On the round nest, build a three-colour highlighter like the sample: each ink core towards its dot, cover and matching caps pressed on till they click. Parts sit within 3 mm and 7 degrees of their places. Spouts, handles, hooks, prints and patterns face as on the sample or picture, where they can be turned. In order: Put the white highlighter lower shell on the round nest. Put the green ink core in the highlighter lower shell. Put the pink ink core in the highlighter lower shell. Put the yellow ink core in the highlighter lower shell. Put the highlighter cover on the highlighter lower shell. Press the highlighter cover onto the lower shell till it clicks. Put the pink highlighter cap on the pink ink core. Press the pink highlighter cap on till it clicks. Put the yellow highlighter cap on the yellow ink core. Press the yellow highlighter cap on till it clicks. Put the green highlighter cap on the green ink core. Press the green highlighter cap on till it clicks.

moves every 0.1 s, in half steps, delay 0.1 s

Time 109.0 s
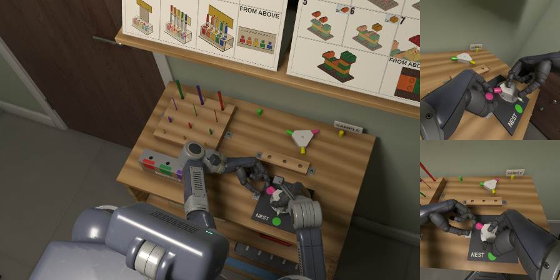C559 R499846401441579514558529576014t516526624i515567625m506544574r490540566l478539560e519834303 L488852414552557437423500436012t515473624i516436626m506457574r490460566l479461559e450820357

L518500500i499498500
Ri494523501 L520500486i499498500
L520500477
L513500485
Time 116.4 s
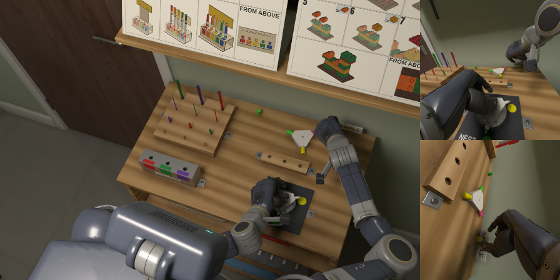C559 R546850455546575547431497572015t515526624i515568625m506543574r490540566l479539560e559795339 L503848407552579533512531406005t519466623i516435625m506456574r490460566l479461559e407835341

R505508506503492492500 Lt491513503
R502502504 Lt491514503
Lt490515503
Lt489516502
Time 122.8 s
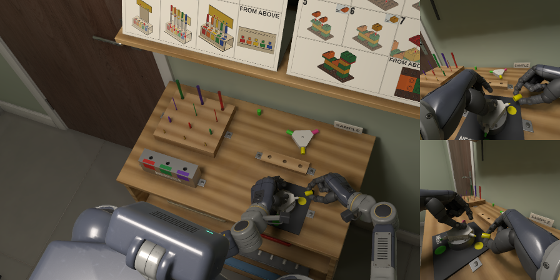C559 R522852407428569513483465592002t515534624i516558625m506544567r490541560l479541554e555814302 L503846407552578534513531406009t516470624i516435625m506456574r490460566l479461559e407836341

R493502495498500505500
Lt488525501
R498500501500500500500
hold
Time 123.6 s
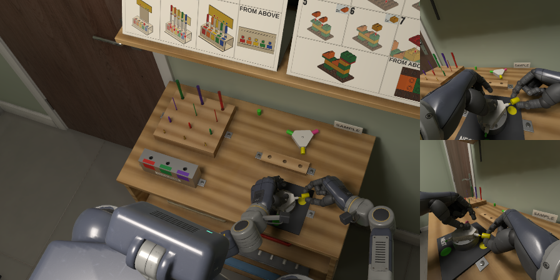C559 R520852405426566513486466593002t515534624i516558625m506544567r490541560l479541554e553816301 L503847408552579533513531406010t516470624i516435625m506456574r490460566l479461559e407836341

R483502497500502500500t502507499r500501499
R485502496
R485500496
R488500497
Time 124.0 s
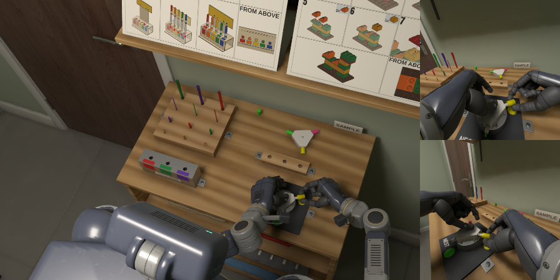C559 R517853405426566514487466593002t516534625i516558625m506544567r490542559l479541554e552817299 L503847407552579533513531406010t516470624i516435625m506456574r490460566l479461559e407836341

R490500498t501506498i500495498
Rt500502499i500498499
Rt500499500i500501500
Rt500498500i500502500 Lt488523501
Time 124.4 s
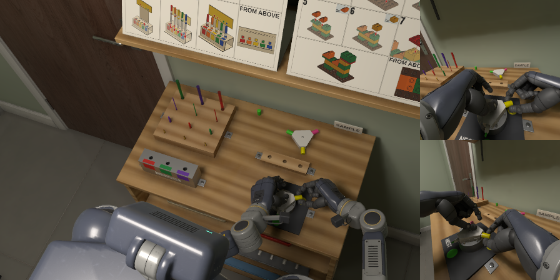C559 R515853404426566513487466593002t516534625i516558625m506544567r490542559l479541554e551818299 L503847407552579534513531406010t516470624i516435625m506456574r490460566l479461559e407836341

Rt500497500i500503500
Rt500496500i499504500
R498500501t500495500i499505500m500500502r500500502l500500502
Rt500497500m500501504r500498503
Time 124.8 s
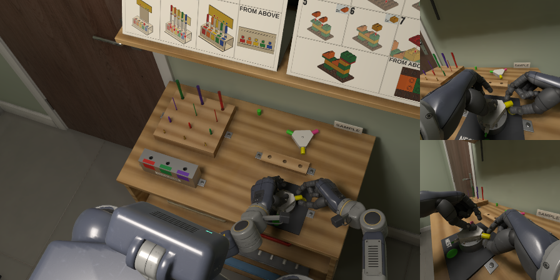C559 R515853404426566513487466593008t515530625i515562625m506544566r490542559l479541554e551818299 L503847407552579533513531406010t516470624i516435625m506456574r490460566l479461559e407836341

Rr500498504
Ri500501500m500501503r500498503l500500502
Rm500500502r500500502
Rm500500502r500500502l500500502
Rm500500502
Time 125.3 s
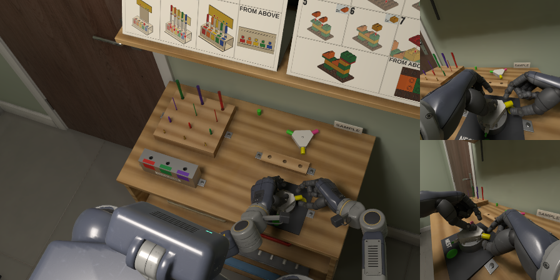C559 R515853404426566513487466593012t515528625i515565625m507544572r491540564l478541557e551818299 L503847407552579533513531406010t516470624i516435625m506456574r490460566l479461559e407836341

Rr500500502
Rm500500502l501499502
hold
R507500501m500499501 Lt488522501
R519498502
R524498504
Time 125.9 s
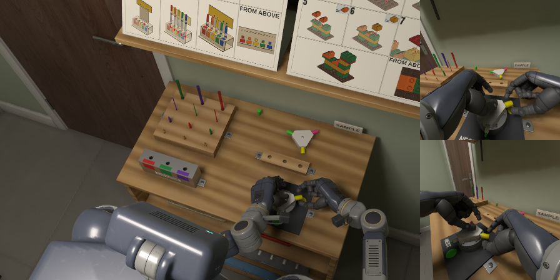C559 R516853405426566514487466593012t515528625i515565625m507544574r491540566l479540559e551818299 L503847407552579533513531406010t516470624i516435625m506456574r490460566l479461559e407836341

R523500502
R516504492
R507510479e498500483
R500510478e495500480
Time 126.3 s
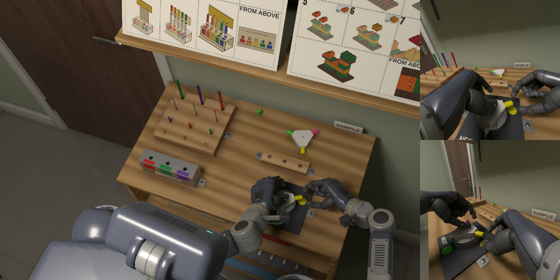C559 R521853404426566513487466593012t515528625i515565625m507543574r491540566l479540559e552817299 L503847407552579533513531406010t516470624i516435625m506456574r490460566l479461559e407836341

R497504486e496502487 Lt489522501
R492502493e496502493
R489500496
R488500497 Lt489522502
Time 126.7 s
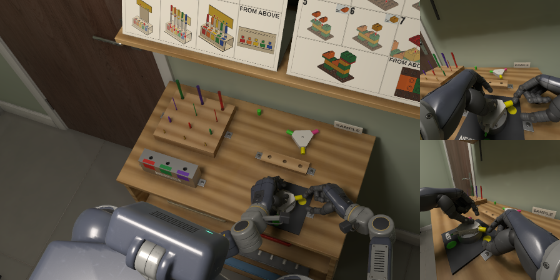C559 R520854401426566514487466593012t515528625i515565625m507543574r491540566l479540559e551818296 L503847407552579533513531406009t516470623i516435625m506456574r490460566l479461559e407836341

R485500496 L497522499
R479500494 L495522498
R474500493
R470502493 L495524498
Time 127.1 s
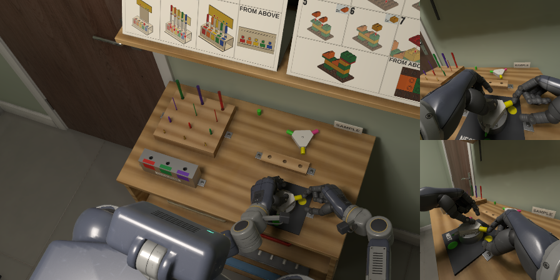C559 R519854400427566515488466593012t515528625i515567625m507543574r491540566l479540559e550818295 L503847407552579533513531406009t516470624i516435625m506456574r490460566l479461559e407835341

R465502493 L493524499
R461502492i501497500 L493522499
R459502493 L493522499t488523501
R459502493
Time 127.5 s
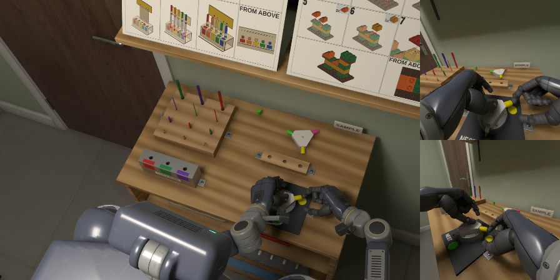C559 R519854400427566517491466593013t515528625i515567625m507543574r491540566l479540559e549819293 L503847407552579533513531406009t517470624i516435625m506456574r490460566l479461559e406835341

R459502493499490503500i501496500 Lt488524500
hold
hold
R471502496t500499500i501497500 L495522498t488524501
R487502500 L496522497
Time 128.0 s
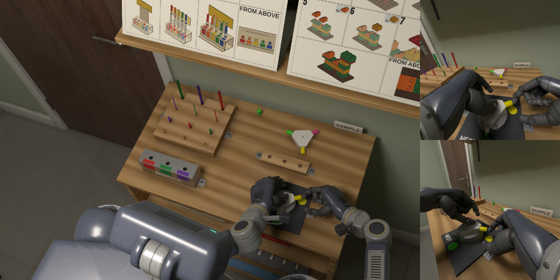C559 R519854400427566517491466594012t515528625i515566626m507543574r491540566l479540559e549819292 L503847407552579533513531406010t517470623i516435625m506456574r490460566l479461559e406836341

R500502504 L499522498
R511500508 L502524499t487524501
R508496516i501500500e518488523
R502492523i500502500 Lt486523501
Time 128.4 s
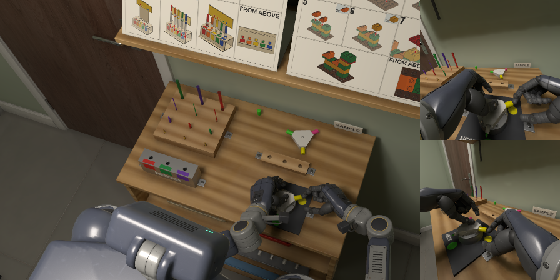C559 R519854401426566514487466593012t515527625i516564626m507543574r491540566l479540559e550818296 L502847408552578534513531406010t518471624i516435625m506456574r490460566l479461559e407836341

R494494519
R487496511i499502500
R477498502
R470500497
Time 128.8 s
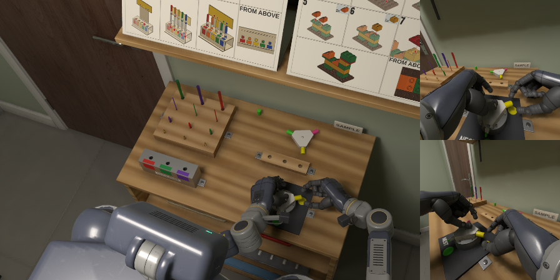C559 R519853405426566513487466593013t515527625i516566626m507543574r491540566l479540559e552817300 L503847407552579533513531406010t516470624i516435625m506456574r490460566l479461559e407836341

R479500497
hold
hold
Rt499505500i500495500
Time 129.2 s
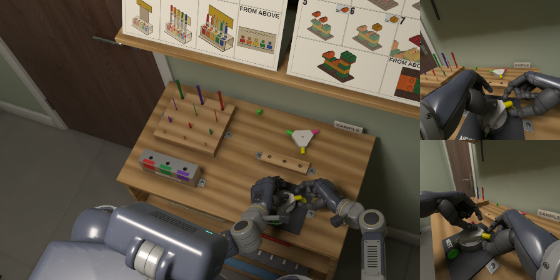C559 R515853404426566513487466593013t515527625i515566626m507543574r491540566l479540559e551818299 L503847407552579533513531406010t516470624i516435625m506456574r490460566l479461559e407836341

Rt500506500 Lt487524500
Rt500506500i501494500
Rt500506500i501494500
Rt500505500i501494500 Lt487525501
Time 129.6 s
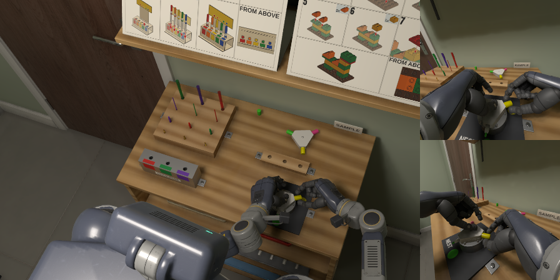C559 R515853404426566513487466593005t515532625i516561626m507543574r491540566l479540559e551818299 L503847407552579533513531406010t516470623i516435625m506456574r490460566l479461559e407836341

Rt500500499i501494500
Rt500503499i500498499 Lt487524501
Rm500500499r499501499l500500499
hold
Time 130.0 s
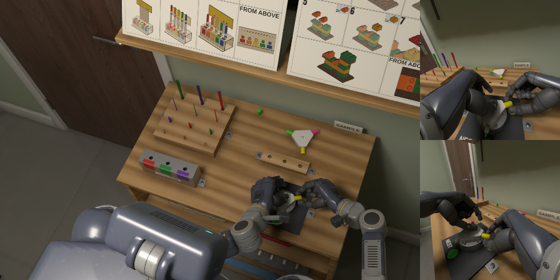C559 R515852404426566514487466593003t515533625i516558626m507543574r491540566l479540559e551818299 L503847407552579533513531406010t516470624i516435625m506456574r490460566l479461559e407836341

R502500499
R504500500
R505500502 Lt488523501
R505500502
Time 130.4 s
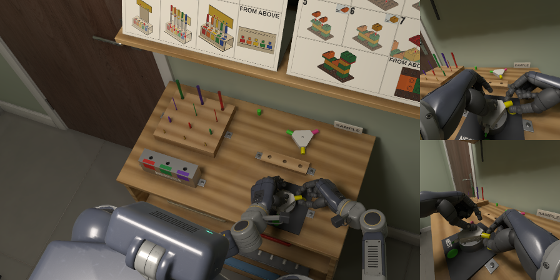C559 R515853404426566513487466593003t515533625i516559626m507543573r490540565l479540559e551818299 L503847407552579533513531406010t516470624i516435625m506456574r490460566l479461559e407836341

hold
hold
hold
R512498503t499501500i500499500 L499512498
R520492504t499500500i500499500 L498496501t488526501i499496500
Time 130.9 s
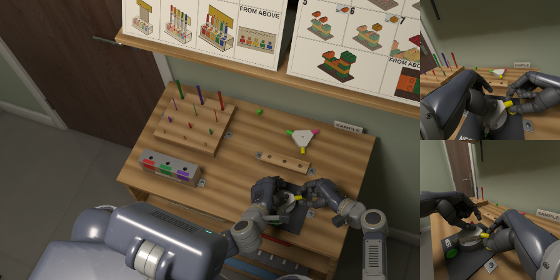C559 R516852404426566513487466593003t516533625i516559626m507543573r490540565l479540559e551818299 L503847407552579533513531406010t516470624i516435625m506456574r490460566l479461559e407836341

R509472505498500501500t500499500i500501500 L495478512498498501500
R486452503t501498500i500504500e521480498 L486466527496494497500t490522499
R454450498496500502500t500494500i499507500m500500501e518484496 L474468555495488494500t495511498i500499500
R433462495497500504500t500495500r500500501l500500501e507492496 L463478580495484489500t505490500
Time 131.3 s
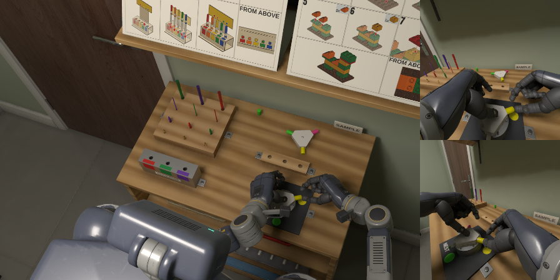C559 R517847406425565513487467593004t515532625i516559626m507543573r490540565l479540559e554815299 L502842411551579533515530406034t506493625i515432625m506456574r490460566l479461559e410836341

R432486498497500504500 L458492592494484487500t509482500
R445506498t500500499 L461500593492484488500t509482500
R463514498498500501500 L461508593492482488500
R481514498499500503500l500499500 L462510590495482489500
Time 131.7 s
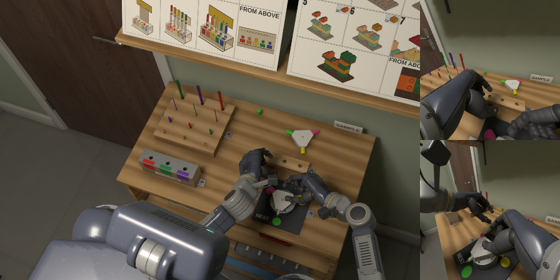C559 R504843405424564511488469594011t515528625i515565626m507543574r490540566l479540559e554815299 L494840430553577535528523407021t513480625i515432625m506456574r490460566l479461559e416835341

R492512497 L463514589495482489500t501498500e551490513
R496510497 L464518591492482488500
R499512498 L466520590492482488500
R500512500 L467522592494482487500
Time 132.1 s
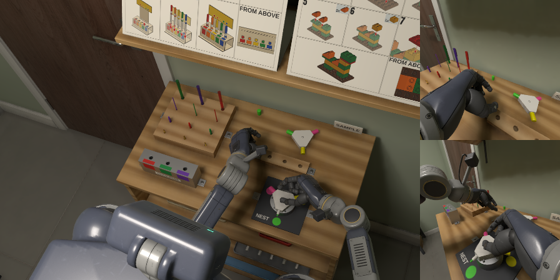C559 R502846405423563511488469594011t515529624i515565626m507543574r490540566l478539560e552817299 L487843450555575538542514411017t515475624i515432625m506456574r490460566l479461559e427833345

R500514500 L473526591495482489500
R497516499 L477528589493482490500
R496518500t495498501 L486526580493484490500
R494518501t493496501 L492524566496488491500
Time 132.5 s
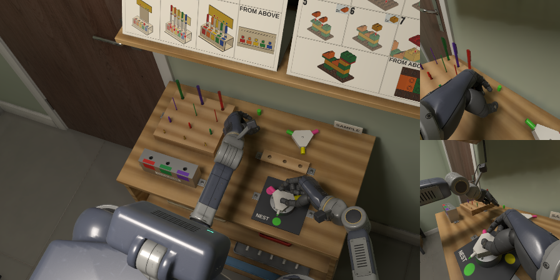C559 R503848405423563511488469594008t520531623i515565626m507543574r490540566l478539560e551818299 L481849470556572541555505416016t515475624i515432625m506456574r490460566l479461559e438827355

Rt491495502 L498520546497492495500
Rt489493502 L502512526498494496500
R493512499t487492502 L501504511
Rt485490502
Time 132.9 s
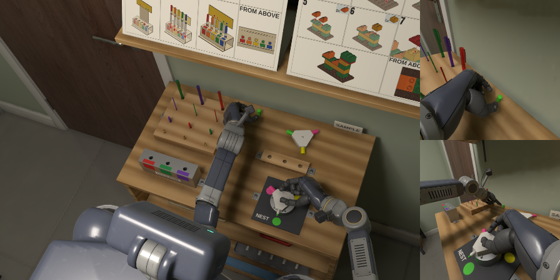C559 R503848405423563511489469594006t522534623i515565626m507543574r490540566l478539560e551818299 L481853481556571543560500420016t515475624i515432625m506456574r490460566l479461559e443822363

Rt484489501
Rt483488501
Rt482487501
Rt481486501
Rt480486500 L498502501
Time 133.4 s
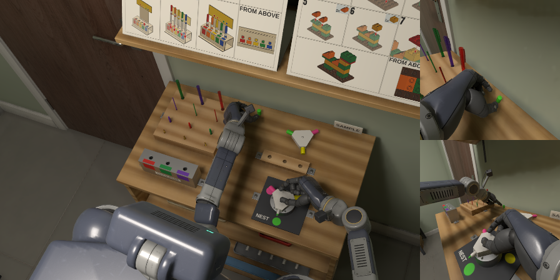C559 R503848405423562511489469594006t520533624i515565626m507543574r490540566l478539560e551818299 L481853481556570543561500421016t515475624i515432625m506456574r490460566l479461559e444822363

Rt479485500
Rt479484500
Rt478484499
Rt478483499 L497500499
Rt477483499
Rt477482499 L503504501
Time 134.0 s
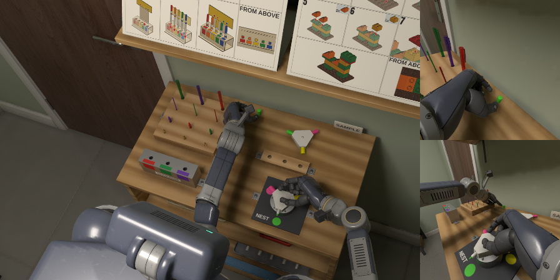C559 R502848405422562511489469594008t518532623i515565626m507543574r490540566l478539560e551818299 L481853481556570543561500421016t515475624i515432625m506456574r490460566l479461559e443822364

R497520499t476482499 L510510506
Rt476481499 L516516510
Rt475481499 L520518513
Rt475480499 L518516514
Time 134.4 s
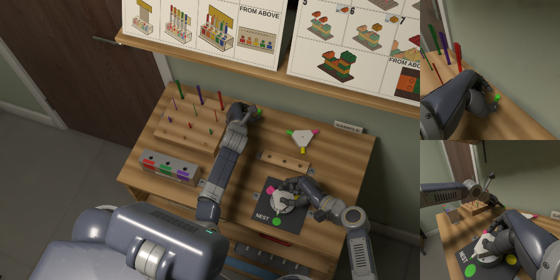C559 R502847405422562511489469594008t517531623i515565626m507543574r490540566l478539560e551818299 L483856483556571543561500421016t515475624i515432625m506456574r490460566l479461559e444821365

L514512511
Rt474479498 L508508507
hold
Rt474478498
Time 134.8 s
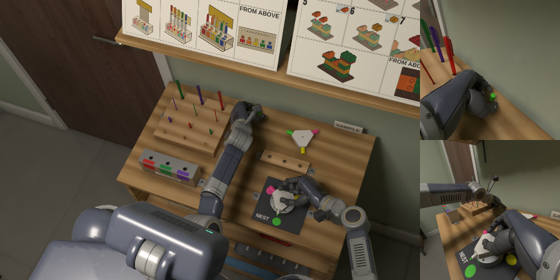C559 R502847405422562511489469594008t517531623i515565626m507543574r490540566l478539560e551818299 L486858485556570543561500421016t515475624i515432625m506456574r490460566l479461559e446819368

hold
Rt475477498 Lt500495500i500504500
hold
Rt475476498 Li500504500
Rt476476498 Lt500496500i500504500
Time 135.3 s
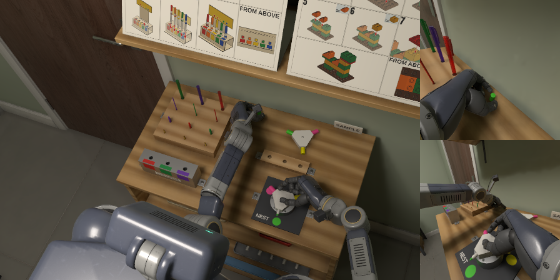C559 R502847405422562511489469594009t516531623i515565626m507543574r490540566l478539560e551818299 L486858485556570543561500421011t515471624i515435625m506456574r490460566l479461559e446819368

Lt500496500i500504500
Rt476475498 Lt500496500i500504500
Lt500496500i500504500
Lt500496500i501504500
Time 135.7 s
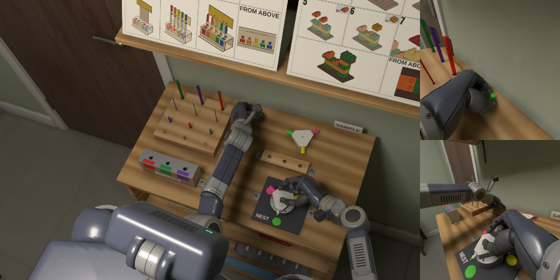C559 R502847405422562511489469594009t516530623i515565626m507543574r490540566l478539560e551818299 L486858485556570543561500421004t515467624i515439625m506456574r490460566l479461559e446819368

Rt477475499 Lt500496500i501505500
Lt500498499i500503499
Lt500495498i500505498m500500497r500499498l500499498
Rt477475498 Lr500500497l500500497
